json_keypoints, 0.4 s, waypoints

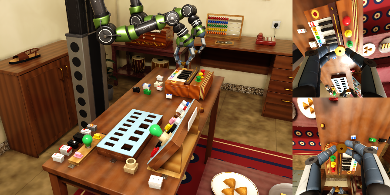R 543 -68 1062, 0 0 -100, -99 -12 0, 18, tips 0 -19 145, 12 17 147, -12 15 146. L 560 167 1064, 0 0 -100, 95 -31 0, 17, tips 0 16 145, 12 -17 146, -12 -18 146. Base. Camera 862 -1344 1511, -34 82 -45, 92 39 0
{"right": {"points": [542.8, -68.6, 1182.4, 562.0, -65.8, 1062.5, 524.7, -70.3, 1062.3], "thumb": [0.0, -18.5, 145.1], "index": [11.5, 17.1, 146.8], "middle": [-11.5, 15.3, 146.5]}, "left": {"points": [559.5, 166.5, 1183.6, 577.4, 161.1, 1063.6, 542.2, 172.5, 1063.6], "thumb": [0.0, 16.3, 145.0], "index": [11.5, -17.4, 146.1], "middle": [-11.5, -18.1, 146.2]}, "base": [0.0, 0.0, 0.000]}

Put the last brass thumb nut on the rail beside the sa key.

{"right": {"points": [542.9, -70.4, 1182.6, 554.7, -68.1, 1062.7, 532.2, -70.8, 1062.6], "thumb": [0.0, -5.7, 140.4], "index": [11.5, 3.4, 141.9], "middle": [-11.5, 4.8, 142.6]}, "left": {"points": [559.6, 164.7, 1184.1, 570.4, 161.9, 1064.1, 549.3, 168.8, 1064.1], "thumb": [0.0, 3.5, 139.8], "index": [11.5, -7.7, 142.5], "middle": [-11.5, -6.9, 142.3]}, "base": [-1.2, 53.3, 0.019]}
